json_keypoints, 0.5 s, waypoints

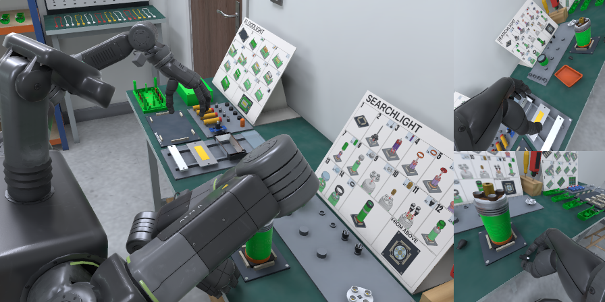R 369 -56 814, 43 25 -86, 50 -86 0, 5, tips 16 32 125, 16 60 126, 6 44 69, -10 41 61, -21 40 56. L 493 349 1006, 0 0 -100, -76 64 0, 68, tips 15 -5 125, 21 -89 126, 4 -88 125, -12 -89 122, -28 -91 109. Base. Camera 33 -611 1533, 44 72 -53, 85 -52 0
{"right": {"points": [317.2, -86.3, 918.2, 363.0, -45.2, 814.5, 375.3, -66.5, 814.4], "thumb": [16.3, 32.3, 124.5], "index": [15.9, 59.8, 125.6], "middle": [6.5, 44.0, 69.4], "ring": [-10.0, 40.9, 61.5], "little": [-21.1, 39.9, 55.8]}, "left": {"points": [492.5, 348.8, 1126.1, 458.8, 377.2, 1006.0, 526.4, 320.2, 1006.2], "thumb": [15.1, -4.9, 124.6], "index": [21.3, -88.6, 125.6], "middle": [3.6, -88.2, 125.2], "ring": [-12.4, -88.6, 122.0], "little": [-28.0, -90.5, 108.8]}, "base": [0.0, 0.0, 0.000]}

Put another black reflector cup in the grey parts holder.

{"right": {"points": [319.4, -85.8, 938.0, 365.9, -47.6, 833.6, 376.0, -64.9, 833.8], "thumb": [15.2, 37.4, 123.1], "index": [15.9, 56.2, 124.5], "middle": [6.5, 43.8, 68.6], "ring": [-10.2, 40.6, 61.7], "little": [-20.6, 40.3, 55.3]}, "left": {"points": [492.7, 349.0, 1126.0, 459.0, 377.4, 1006.0, 526.6, 320.4, 1006.1], "thumb": [15.2, -4.8, 124.5], "index": [21.2, -89.3, 125.5], "middle": [3.6, -88.3, 125.2], "ring": [-12.3, -88.7, 122.0], "little": [-27.9, -90.6, 109.0]}, "base": [-0.2, -0.1, 0.000]}
